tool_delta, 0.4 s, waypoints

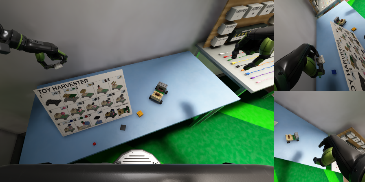R 358 243 305, 0 100 -1, -17 1 99, 27, tips 15 17 124, 15 76 125, 6 43 74, -10 41 66, -21 39 60. L -378 353 406, 0 100 -1, -79 0 -62, 16, tips 17 -25 107, 18 -67 108, 6 -45 63, -10 -43 56, -22 -42 51. Base. Head 0 54. Camera 1416, 0 81 59, 100 0 0

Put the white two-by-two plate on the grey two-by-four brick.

R500500500500500500501t500500500i500500500m500500499r500500499l501500500 L499501500500500500485t500491496i502511495m500500500r500501500l501501501 B483471437
